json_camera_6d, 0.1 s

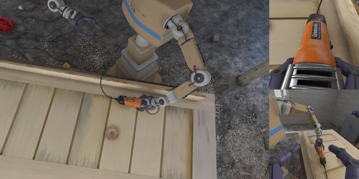R -225 -322 1076, 82 56 16, -45 79 -42, 64, tips 0 -41 146, 0 40 146. L 26 101 1397, -70 13 71, 16 -93 33, 50, tips 0 35 145, 0 -32 147. Camera 2216, 10 -37 -93
{"right": {"position": [-0.225, -0.322, 1.076], "rotation": [0.357, -0.273, -0.893, -0.453, 0.786, -0.421], "gripper": 0.064, "thumb": [0.000, -0.041, 0.146], "index": [0.000, 0.040, 0.146]}, "left": {"position": [0.026, 0.101, 1.397], "rotation": [-0.699, -0.341, -0.629, 0.160, -0.932, 0.327], "gripper": 0.050, "thumb": [0.000, 0.035, 0.145], "index": [0.000, -0.032, 0.147]}}

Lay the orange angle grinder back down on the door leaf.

{"right": {"position": [-0.225, -0.323, 1.075], "rotation": [0.357, -0.274, -0.893, -0.453, 0.785, -0.422], "gripper": 0.065, "thumb": [0.000, -0.041, 0.146], "index": [0.000, 0.040, 0.146]}, "left": {"position": [0.028, 0.100, 1.399], "rotation": [-0.693, -0.337, -0.637, 0.153, -0.933, 0.327], "gripper": 0.035, "thumb": [0.000, 0.000, 0.132], "index": [0.000, 0.019, 0.120]}}
